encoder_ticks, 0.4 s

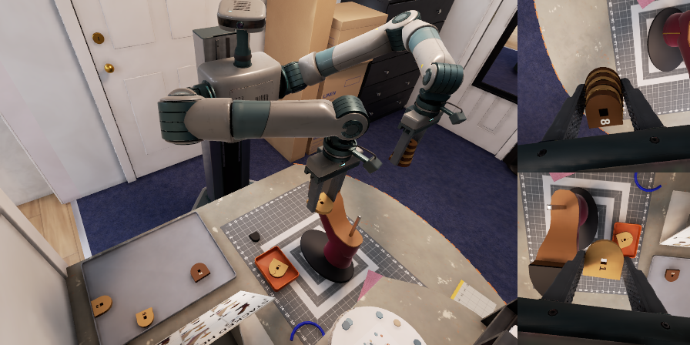R joints 119 20 -101 79 -63 94 -123, 645 -93 346, -1 0 -100, -1 -100 0, 57. L joints 133 33 -124 86 -55 86 -136, 632 245 350, 0 0 -100, 4 -100 0, 54. Torso joints 569. Base. Camera 952 -505 909, -59 40 -70, 53 85 4
3401,2281,895,2950,1328,3123,654,57,3562,2418,635,3029,1427,3028,498,54,569,0,0,2048

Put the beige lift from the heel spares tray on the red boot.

3364,2112,902,2707,1316,3147,559,47,3563,2419,635,3030,1428,3028,498,44,570,0,0,2048
